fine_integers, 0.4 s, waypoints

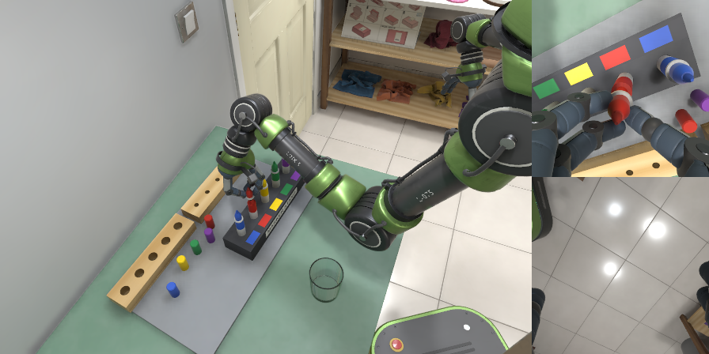R 660 -186 82, 0 0 -100, 100 0 0, 126, tips 0 -75 146, 12 74 147, -12 74 147. L 419 551 162, -2 -12 -99, -31 95 -10, 3, tips 0 12 145, 12 -15 147, -12 -2 144. Base. Camera -204 572 935, 64 -8 -76, -20 -98 -8
66025,-18577,8180,-22203,-22205,47,12610,0,-7484,14559,1152,7362,14674,-1152,7362,14674,41881,55099,16181,4762,-30591,1740,341,0,1202,14454,1152,-1479,14721,-1152,-219,14394,0,0,0

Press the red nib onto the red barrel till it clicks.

66018,-18574,8179,-22199,-22200,50,12610,0,-7483,14560,1152,7360,14675,-1152,7360,14675,42001,54982,15406,4740,-30072,1291,0,0,567,14203,1152,-381,14321,-1152,-258,14406,0,-4,-2
